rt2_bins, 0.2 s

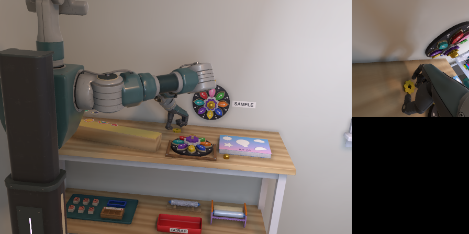R 599 -339 11, -1 1 -100, 69 -73 -1, 28, tips 16 17 107, 16 76 108, 6 44 74, -10 41 66, -21 39 59. Base. Camera -943 -445 639, 94 7 -34, 9 -99 5

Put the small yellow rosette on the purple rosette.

0 128 127 127 128 128 128 181 128 128 128 128 128 128 128 128 128 128 128 128 128 128 128 128 128 128
